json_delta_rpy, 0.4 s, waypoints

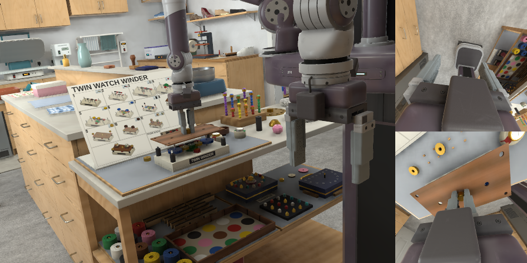R 217 -462 106, 0 0 -100, -96 29 0, 16. L 406 174 195, 0 0 -100, 0 -100 0, 94. Base. Camera 842 469 401, -56 -79 -26, -79 60 -10

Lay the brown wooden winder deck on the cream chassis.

{"right": {"position": {"x": 1.8, "y": 11.2, "z": -2.2}, "rotation": {"roll": -0.4, "pitch": 0.3, "yaw": 0.1}, "grip": 0.00}, "left": {"position": {"x": -0.1, "y": 0.1, "z": 0.0}, "rotation": {"roll": -0.1, "pitch": -0.1, "yaw": 0.0}}}
